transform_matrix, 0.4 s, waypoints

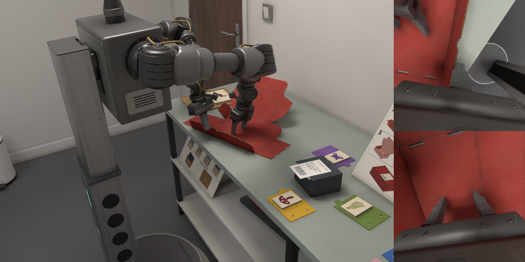R 514 24 17, -7 25 -97, 96 28 0, 59. L 370 51 66, 7 -25 -97, -96 -28 0, 0. Base. Camera -273 -1158 809, 39 78 -48, 87 -48 -8
right matrix: -0.272 0.960 -0.070 0.514 0.928 0.280 0.246 0.024 0.256 0.002 -0.967 0.017; gripper: 0.059
left matrix: 0.267 -0.961 0.075 0.370 -0.928 -0.277 -0.249 0.051 0.260 -0.003 -0.966 0.066; gripper: 0.000
base: 0.000 0.000 0.000

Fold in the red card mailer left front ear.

right matrix: -0.269 0.961 -0.070 0.512 0.928 0.278 0.249 0.024 0.258 0.002 -0.966 0.009; gripper: 0.060
left matrix: 0.268 -0.961 0.070 0.319 -0.928 -0.277 -0.249 0.127 0.259 0.002 -0.966 0.048
